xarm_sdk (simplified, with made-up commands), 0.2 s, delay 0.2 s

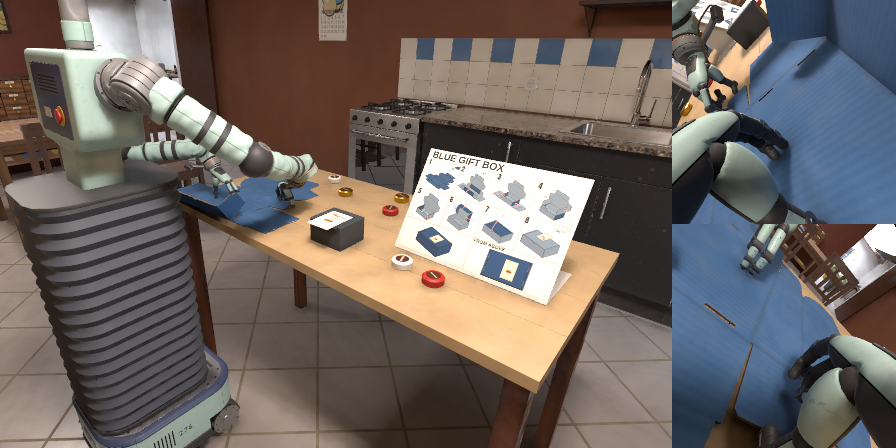R 504 -169 9, 3 12 -99, 20 97 12, 31, tips 11 9 92, 13 68 91, 5 36 63. L 395 35 13, 1 -2 -100, -27 96 -2, 70, tips 13 5 104, 18 -79 105, 3 -76 104. Base. Camera -392 -1217 545, 68 61 -41, 67 -74 1
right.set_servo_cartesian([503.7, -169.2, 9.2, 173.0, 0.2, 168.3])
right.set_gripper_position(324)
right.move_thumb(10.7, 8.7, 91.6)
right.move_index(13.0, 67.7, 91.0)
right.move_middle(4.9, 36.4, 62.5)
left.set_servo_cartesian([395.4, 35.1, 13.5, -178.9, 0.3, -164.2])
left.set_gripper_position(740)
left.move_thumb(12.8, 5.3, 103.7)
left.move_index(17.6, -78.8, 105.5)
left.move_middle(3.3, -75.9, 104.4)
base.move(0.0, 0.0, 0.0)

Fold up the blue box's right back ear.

right.set_servo_cartesian([503.4, -158.0, 29.7, 172.8, 0.0, 168.2])
right.set_gripper_position(132)
right.move_thumb(16.3, 15.7, 88.4)
right.move_index(13.2, 68.4, 91.3)
right.move_middle(4.9, 36.4, 62.8)
left.set_servo_cartesian([394.8, 36.3, 4.3, -179.1, 0.0, -164.2])
left.set_gripper_position(716)
left.move_thumb(12.7, 0.8, 105.1)
left.move_index(17.6, -79.8, 105.4)
left.move_middle(3.3, -80.1, 105.5)
